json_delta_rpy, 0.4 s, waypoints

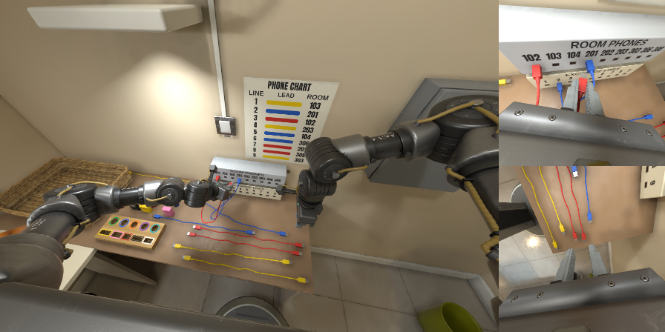R 419 -128 1025, 0 0 -100, 100 -5 0, 26. L 577 159 969, 70 -32 -64, -42 -91 0, 14. Base. Camera 130 10 1571, 69 9 -72, 12 -99 0

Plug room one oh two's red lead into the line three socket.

{"right": {"position": {"x": 0.2, "y": -0.1, "z": 0.2}, "rotation": {"roll": 0.1, "pitch": 0.1, "yaw": 0.2}}, "left": {"position": {"x": 9.1, "y": 1.1, "z": -76.3}, "rotation": {"roll": -0.1, "pitch": 0.2, "yaw": 15.7}, "grip": 0.00}, "base": {"forward": 0.2, "left": 0.0, "turn_left": 0.0}}
